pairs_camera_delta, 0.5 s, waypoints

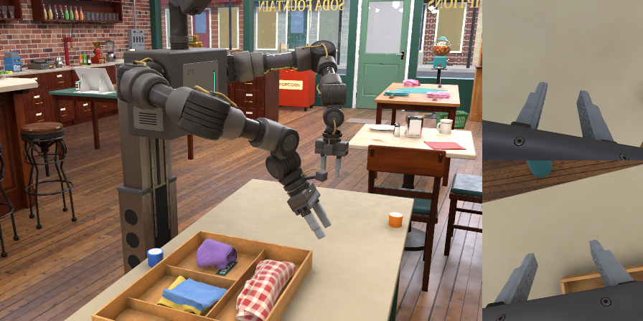R 222 184 1294, 52 85 3, -37 25 -89, 69. L 324 46 1737, 0 96 27, 88 13 -45, 40. Base. Camera 657, 0 -96 -26

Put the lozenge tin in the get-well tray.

R: position x=+0 y=+0 z=+1 | L: position x=+0 y=+0 z=+1 | base forward=+0 left=+0 turn_left=+5.4
